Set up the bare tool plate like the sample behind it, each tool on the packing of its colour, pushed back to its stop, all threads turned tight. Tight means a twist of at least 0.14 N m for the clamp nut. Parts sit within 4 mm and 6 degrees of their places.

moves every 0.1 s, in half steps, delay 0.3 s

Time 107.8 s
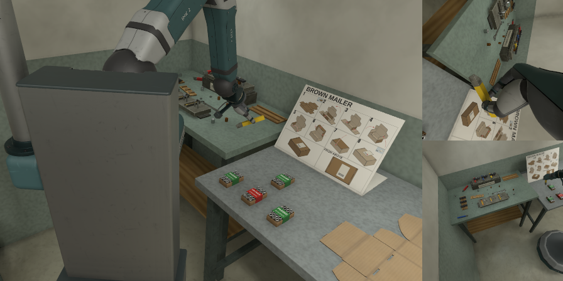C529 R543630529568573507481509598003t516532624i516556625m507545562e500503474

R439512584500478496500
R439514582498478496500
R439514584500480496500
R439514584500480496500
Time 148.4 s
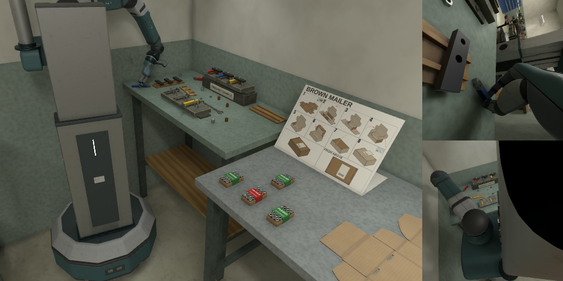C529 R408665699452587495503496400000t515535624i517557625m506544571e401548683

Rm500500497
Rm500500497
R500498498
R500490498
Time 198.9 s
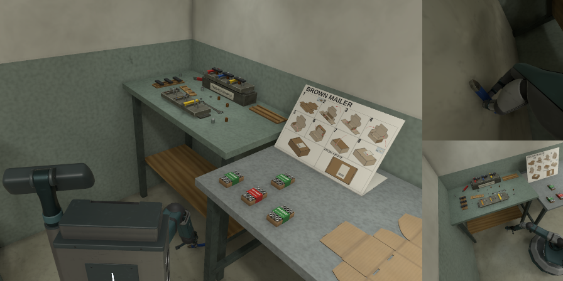C529 R496877600535593508488496599001t514535624i516557626m507544564e472750527

R497468490
R497466490t501509497i502490497
R497470490t501511497i502488496
R499480492t501513496i502487495
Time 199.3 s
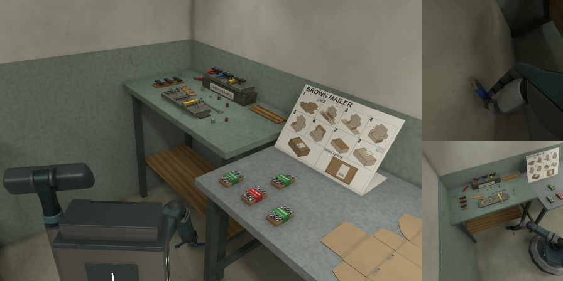C529 R495873598535593508488496599001t515536624i516558625m507545563e472746527

R500490496t501515495i502485494
R500496500t502516494i503484494
Rt502517494i503483494
hold
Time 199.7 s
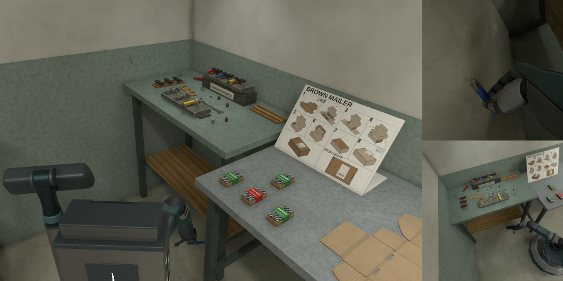C529 R495868596535593508488496599000t515536624i516557625m507545563e472740526

R500498498
R496494494
R491488487
R484482475500498500500
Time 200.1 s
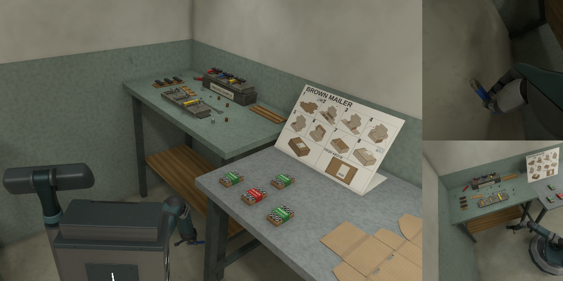C529 R495868596535593508488496599000t515536624i516557626m507545563e472739526

R478476465
R473466454500496500500
R465460446
R462454439498496500500
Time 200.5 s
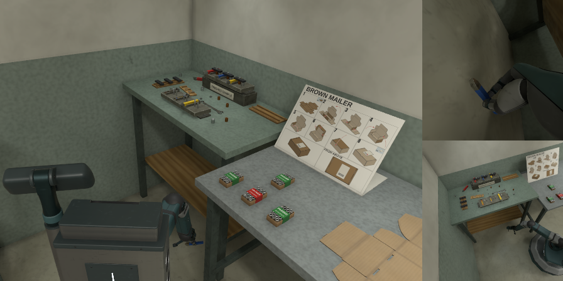C529 R492865593535593508487496599000t515536624i516557626m507545563e471736526

R460454435498496500500
R460452433500496500500
R460452433500496500500
R460452433498494500500
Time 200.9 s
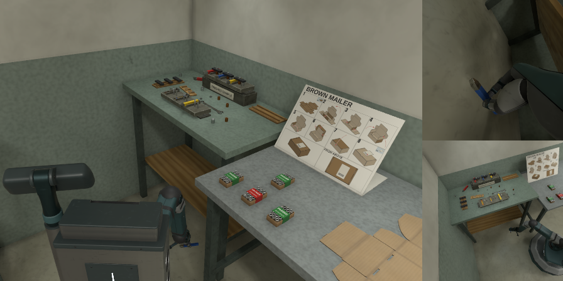C529 R485856581535593509484496599000t515536624i516557626m507545563e468724524

R460454435498494500500
R464458440
R467462446500496500500
R473468456500496500500
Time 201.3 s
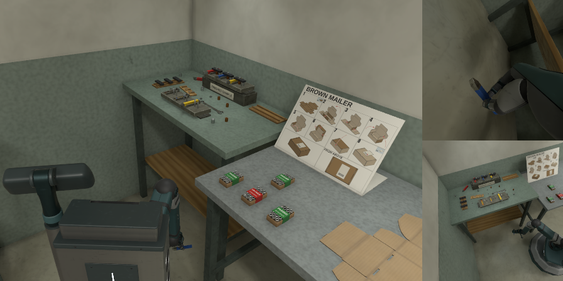C529 R476846566535593510480496598000t515536624i516557626m507545563e464711519

R478476467498496500500
R483484477
R489488483500498500500
R495494492
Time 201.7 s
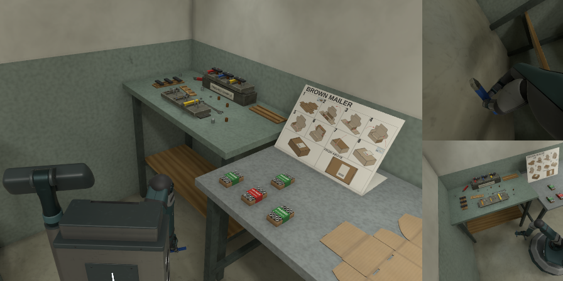C529 R470838556534593512477496597000t515536624i516557626m507545563e460701514

hold
hold
R500498500
R500496500
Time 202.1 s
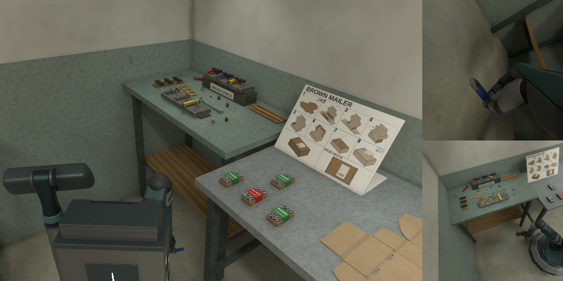C529 R468836553534593512476496597000t515536624i516557626m507545563e459699512

R500490500e500490498
R500482500e500482500
R500476500e500476502
R500472500e500470502
R500464500e500464500
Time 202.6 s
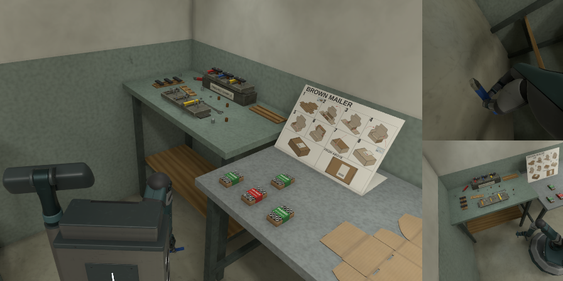C529 R468834553534593512476496597000t515536624i516557626m507545563e459698511

R500458500e500458498
R500452500e498452494
R500450500e499450492
R500452500e498452494
